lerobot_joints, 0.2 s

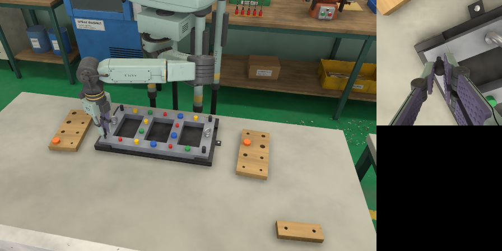R joints -63 107 77 119 69 92 39, 630 -1 87, 0 0 -100, -99 12 0, 12. Torso joints 572. Base. Camera 1207 645 806, -67 -34 -66, -46 89 1
{"j1.pos": -62.7, "j2.pos": 107.4, "j3.pos": 77.3, "j4.pos": 118.5, "j5.pos": 68.5, "j6.pos": 92.4, "j7.pos": 38.7, "grip.pos": 10, "t1.pos": 571.5, "forward.pos": 0.0, "left.pos": 0.0, "turn_left.pos": 0.0}

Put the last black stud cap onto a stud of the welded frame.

{"j1.pos": -62.5, "j2.pos": 106.3, "j3.pos": 79.1, "j4.pos": 119.1, "j5.pos": 70.3, "j6.pos": 91.3, "j7.pos": 38.6, "grip.pos": 0, "t1.pos": 571.4, "forward.pos": -0.2, "left.pos": 0.2, "turn_left.pos": 0.0}
